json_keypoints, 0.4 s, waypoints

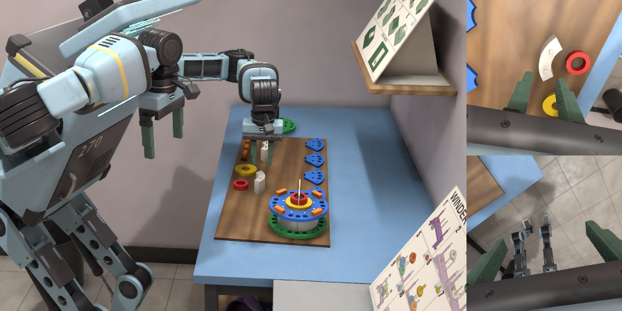R 411 -175 313, 0 0 -100, 0 -100 0, 110. L 462 270 91, -1 2 -100, -95 -33 0, 33. Base. Camera 1046 -1215 841, -38 83 -42, 91 42 0
{"right": {"points": [410.5, -175.2, 433.3, 410.6, -110.2, 313.3, 410.5, -240.2, 313.3]}, "left": {"points": [463.1, 268.0, 210.7, 437.1, 261.3, 90.8, 486.8, 278.4, 90.6]}, "base": [0.0, 0.0, 0.000]}

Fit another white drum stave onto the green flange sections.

{"right": {"points": [410.3, -175.0, 433.3, 410.3, -110.0, 313.4, 410.3, -240.0, 313.3]}, "left": {"points": [468.2, 253.5, 192.9, 442.4, 246.8, 72.9, 492.6, 262.5, 72.8]}, "base": [0.0, 0.1, 0.000]}
